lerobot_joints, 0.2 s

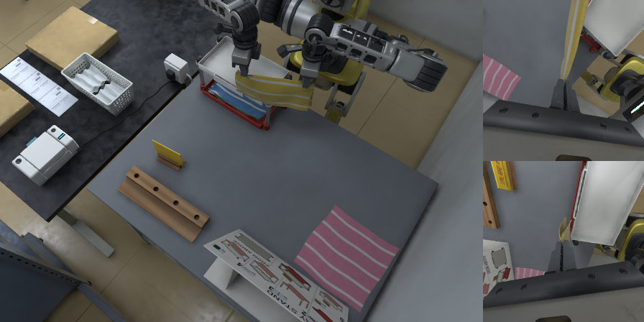R joints 130 39 -94 101 -55 105 -39, 369 -149 341, 1 0 -100, -97 -25 -1, 2. L joints 130 22 -88 100 130 -99 8, 319 35 341, 0 0 -100, -97 -26 0, 3. Torso joints 336. Base. Camera 1036 213 1236, -39 -22 -89, -48 88 -1
{"right_j1.pos": 129.8, "right_j2.pos": 38.7, "right_j3.pos": -93.6, "right_j4.pos": 100.6, "right_j5.pos": -55.4, "right_j6.pos": 104.6, "right_j7.pos": -38.8, "right_grip.pos": 2, "left_j1.pos": 129.7, "left_j2.pos": 21.8, "left_j3.pos": -87.7, "left_j4.pos": 100.4, "left_j5.pos": 129.9, "left_j6.pos": -98.8, "left_j7.pos": 7.6, "left_grip.pos": 2, "t1.pos": 336.0, "forward.pos": 0.0, "left.pos": 0.0, "turn_left.pos": 0.0}

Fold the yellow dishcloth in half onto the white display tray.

{"right_j1.pos": 131.4, "right_j2.pos": 42.7, "right_j3.pos": -93.4, "right_j4.pos": 105.3, "right_j5.pos": -53.5, "right_j6.pos": 105.3, "right_j7.pos": -40.2, "right_grip.pos": 0, "left_j1.pos": 131.9, "left_j2.pos": 19.5, "left_j3.pos": -86.8, "left_j4.pos": 103.2, "left_j5.pos": 132.8, "left_j6.pos": -96.3, "left_j7.pos": 14.8, "left_grip.pos": 5, "t1.pos": 336.7, "forward.pos": 0.0, "left.pos": 0.0, "turn_left.pos": 0.0}
